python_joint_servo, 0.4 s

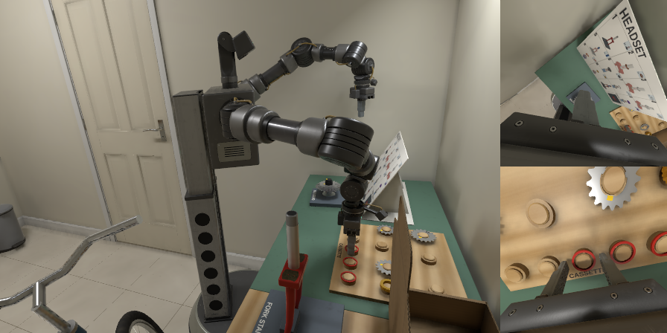R joints 90 55 -122 116 -60 -14 -8, 402 -378 799, 0 0 -100, -42 -91 0, 58. L joints 124 2 -131 63 -70 48 -16, 631 140 1124, 0 0 -100, 30 -95 0, 0. Torso joints 733. Base. Camera 79 -1183 1390, 2 94 -33, 100 -5 -8
right.servo_j([1.573, 0.966, -2.136, 2.032, -1.055, -0.237, -0.138])
right.gripper.move(0.058)
left.servo_j([2.163, 0.032, -2.293, 1.095, -1.230, 0.833, -0.277])
left.gripper.move(0.000)
torso.move(0.733)
base.move(0.000, 0.000, 0.000)

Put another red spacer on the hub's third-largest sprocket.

right.servo_j([1.565, 0.963, -2.137, 2.024, -1.050, -0.239, -0.146])
